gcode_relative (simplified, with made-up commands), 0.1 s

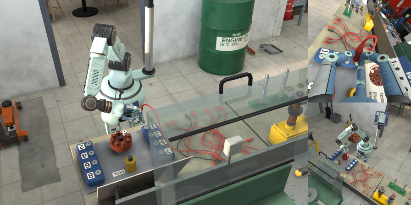R 449 -50 290, 18 90 -40, 98 -20 0, 8, tips 0 -20 146, 7 5 141, -3 6 145. Base. Camera 1617 -423 1280, -74 29 -60, 38 92 -3

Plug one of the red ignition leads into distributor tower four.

G91 G1 X-4.3 Y-19.4 Z-17.6 A1.0 B-0.3 C0.4 S14.6
